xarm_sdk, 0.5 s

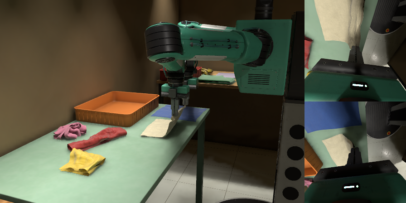R 375 47 116, 0 0 -100, -100 1 0, 2. L 373 230 116, 1 1 -100, -100 1 -1, 2. Base. Camera 19 1396 489, 35 -90 -26, -93 -36 -1
right.set_servo_cartesian([375.5, 46.8, 115.9, -179.7, 0.0, -90.5])
right.set_gripper_position(16)
left.set_servo_cartesian([372.6, 230.2, 115.8, -179.5, 0.3, -90.5])
left.set_gripper_position(15)
base.move(0.0, 0.0, 0.0)

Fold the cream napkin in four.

right.set_servo_cartesian([339.2, 47.3, 119.1, -180.1, 0.3, -90.4])
right.set_gripper_position(31)
left.set_servo_cartesian([347.9, 231.4, 118.7, -179.5, 0.4, -90.5])
left.set_gripper_position(24)
